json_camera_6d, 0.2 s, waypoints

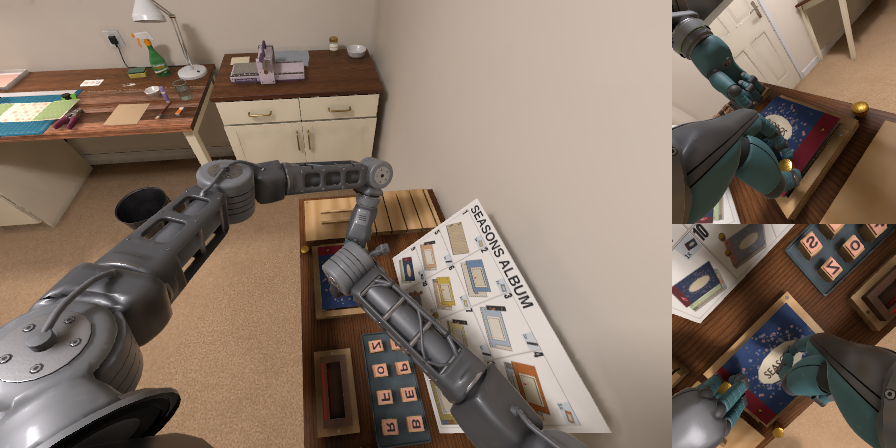R 8 106 677, -23 -33 91, 15 92 37, 0, tips 33 78 94, 29 110 121, 5 40 64, -10 37 58. L 52 59 763, 0 58 82, 29 -78 55, 17, tips 23 -33 122, 24 -63 124, 6 -66 124, -10 -41 57. Base. Head 48 55. Camera 685, 0 -58 -81
{"right": {"position": [0.008, 0.106, 0.677], "rotation": [0.961, -0.224, 0.159, 0.152, 0.916, 0.371], "gripper": 0.000, "thumb": [0.033, 0.078, 0.094], "index": [0.029, 0.110, 0.121], "middle": [0.005, 0.040, 0.064], "ring": [-0.010, 0.037, 0.058]}, "left": {"position": [0.052, 0.059, 0.763], "rotation": [-0.956, -0.241, 0.165, 0.292, -0.782, 0.551], "gripper": 0.017, "thumb": [0.023, -0.033, 0.122], "index": [0.024, -0.063, 0.124], "middle": [0.006, -0.066, 0.124], "ring": [-0.010, -0.041, 0.057]}, "base": [0.000, 0.000, 0.000], "head": [0.832, 0.953]}

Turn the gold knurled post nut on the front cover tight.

{"right": {"position": [0.008, 0.109, 0.680], "rotation": [0.962, -0.222, 0.161, 0.147, 0.913, 0.380], "gripper": 0.000, "thumb": [0.033, 0.078, 0.094], "index": [0.030, 0.116, 0.118], "middle": [0.005, 0.041, 0.064], "ring": [-0.010, 0.038, 0.059]}, "left": {"position": [0.052, 0.060, 0.762], "rotation": [-0.969, 0.202, -0.146, -0.249, -0.790, 0.561], "gripper": 0.024, "thumb": [0.015, -0.028, 0.124], "index": [0.023, -0.068, 0.126], "middle": [0.007, -0.064, 0.125], "ring": [-0.010, -0.040, 0.066]}, "base": [0.000, 0.000, -0.001], "head": [0.831, 0.953]}
